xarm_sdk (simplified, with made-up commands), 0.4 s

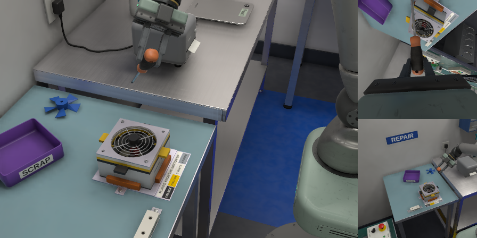R 517 135 1060, 1 75 -66, -87 -32 -38, 30. Base. Camera 191 894 1586, 24 -72 -65, -95 -32 0
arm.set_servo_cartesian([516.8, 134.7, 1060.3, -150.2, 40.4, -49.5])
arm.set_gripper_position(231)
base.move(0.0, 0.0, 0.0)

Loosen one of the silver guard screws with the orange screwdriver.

arm.set_servo_cartesian([504.1, 176.5, 1074.4, -149.2, 53.4, -60.2])
arm.set_gripper_position(0)
